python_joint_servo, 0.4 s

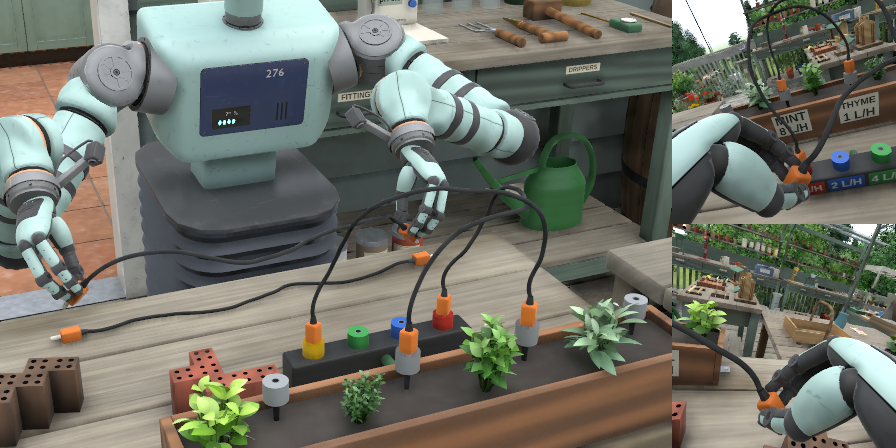R joints 45 42 18 106 64 -101 79, 631 -380 156, 45 36 -82, 82 -54 22, 11, tips 13 24 105, 21 48 105, 5 48 106. L joints 72 43 -39 116 65 -108 129, 595 67 137, 30 -42 -85, -92 -35 -16, 11, tips 13 -26 104, 20 -50 105, 5 -49 105. Torso joints 151. Camera 1627 -474 684, -84 35 -42, 38 92 1
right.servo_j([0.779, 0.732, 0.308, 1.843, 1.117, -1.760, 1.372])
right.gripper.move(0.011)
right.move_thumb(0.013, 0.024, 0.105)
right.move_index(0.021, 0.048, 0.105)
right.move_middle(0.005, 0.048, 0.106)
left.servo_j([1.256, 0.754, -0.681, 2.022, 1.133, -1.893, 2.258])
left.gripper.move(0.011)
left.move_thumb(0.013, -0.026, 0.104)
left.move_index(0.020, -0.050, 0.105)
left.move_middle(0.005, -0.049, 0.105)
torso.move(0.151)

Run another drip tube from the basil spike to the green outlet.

right.servo_j([0.920, 0.565, 0.213, 1.760, 0.823, -1.606, 1.572])
right.gripper.move(0.000)
right.move_thumb(0.016, 0.048, 0.096)
right.move_index(0.018, 0.038, 0.101)
right.move_middle(0.004, 0.036, 0.100)
left.servo_j([1.198, 0.643, -0.678, 1.998, 0.887, -1.779, 2.408])
left.gripper.move(0.000)
left.move_thumb(0.014, -0.045, 0.098)
left.move_index(0.018, -0.040, 0.102)
left.move_middle(0.005, -0.039, 0.101)
